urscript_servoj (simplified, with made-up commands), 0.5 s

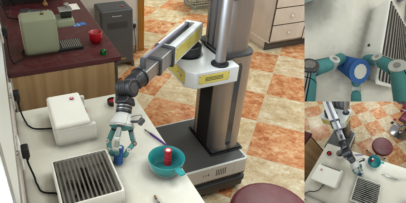R joints -42 95 95 20 -45 32, 611 578 46, 36 65 -67, 92 -13 37, 34, tips 0 -27 146, 20 12 145, -20 14 146. Torso joints 511. Camera 883 1576 929, -32 -78 -54, -93 37 1
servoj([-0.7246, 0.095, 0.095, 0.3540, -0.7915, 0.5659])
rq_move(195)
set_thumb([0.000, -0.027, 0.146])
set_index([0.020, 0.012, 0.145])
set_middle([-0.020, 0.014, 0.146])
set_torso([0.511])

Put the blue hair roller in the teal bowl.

servoj([-0.7243, 0.095, 0.095, 0.3572, -0.7880, 0.5634])
rq_move(221)
set_thumb([0.000, -0.019, 0.143])
set_index([0.017, 0.009, 0.143])
set_middle([-0.014, 0.002, 0.142])
set_torso([0.549])
